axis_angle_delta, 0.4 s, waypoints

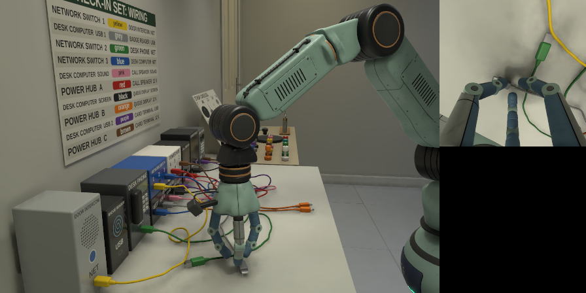R 443 283 26, -2 3 -100, 26 -97 -3, 23, tips 0 -19 147, 17 10 146, -17 9 147. Base. Camera 354 903 381, 18 -96 -22, -98 -19 -1

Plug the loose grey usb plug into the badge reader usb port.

position: -0.3 0.4 -0.6; rotation: 0.97 0.24 -0.01 17.9; gripper: 2.3; thumb: 0.0 0.0 0.0; index: 0.0 0.1 0.0; middle: 0.0 0.1 0.0
base: 0.0 0.0 0.0
